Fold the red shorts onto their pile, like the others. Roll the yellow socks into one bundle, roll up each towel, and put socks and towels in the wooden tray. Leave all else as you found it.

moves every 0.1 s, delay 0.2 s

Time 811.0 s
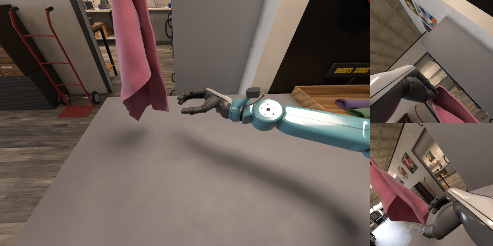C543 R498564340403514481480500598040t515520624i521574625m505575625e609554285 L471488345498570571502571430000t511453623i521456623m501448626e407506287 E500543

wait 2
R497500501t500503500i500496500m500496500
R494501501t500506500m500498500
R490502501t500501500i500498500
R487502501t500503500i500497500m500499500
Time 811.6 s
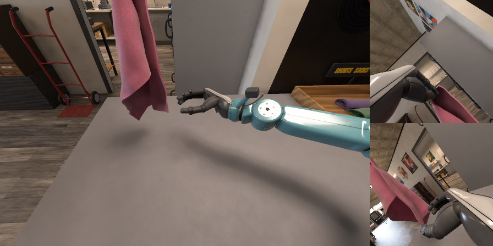C543 R497564340403514481480499598035t515522624i521572625m505572625e608553285 L471488345498571571502571430000t511453623i521456623m501448626e407506287 E500543

R486502501t501511498i499491498m500495499
R486502502t500501500i500499500m499500500
R486502502t500497501m500500501
R486502501i500505501m500501501
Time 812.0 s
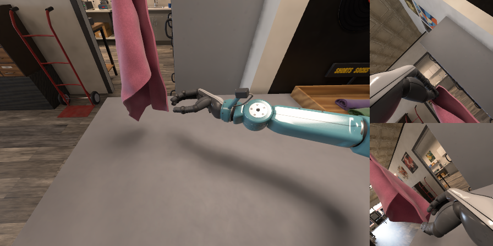C543 R492565340403514481480499598024t516529623i521566625m505570625e605553288 L471488345498571571502571430000t511453623i521456623m501448626e407506287 E500543

R487502501
R487502501
R489501502
R492501501
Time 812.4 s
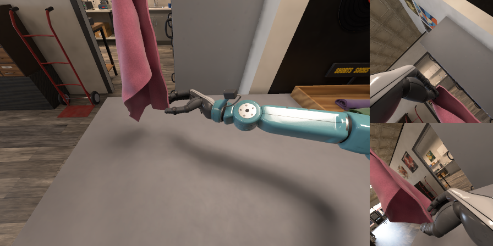C543 R486566341403514481480500598032t515523625i521570625m504571626e600552292 L471488345498570571502571430000t511453623i521456623m501448626e407506287 E500543

R496501500
hold
hold
hold
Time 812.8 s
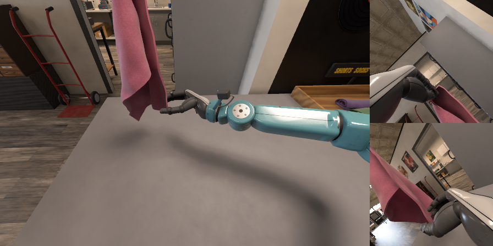C543 R483566341403514481480499598032t515523625i521570625m504571626e597552293 L471488345498570571502571430000t511453623i521456623m501448626e407506287 E500543

Rt500504500i500497500m500497500
Rt500507500i500495500m500495500
Ri500495500m500495500
Rt500506500i500495500m500494500
Rt500505500i500495500m500494500
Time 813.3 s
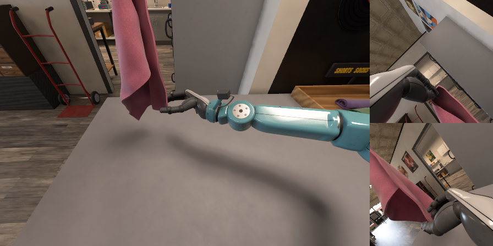C543 R483566341403514481480499598023t515529625i521566625m504566626e597551293 L471488345498571571502571430000t511453623i521456623m501448626e407506287 E500543

Rt500505500i500495500m500494500
Rt500505500i500494500m500494500
Rt500505500i500494500m500494500
Rt500505500i500494500m500494500
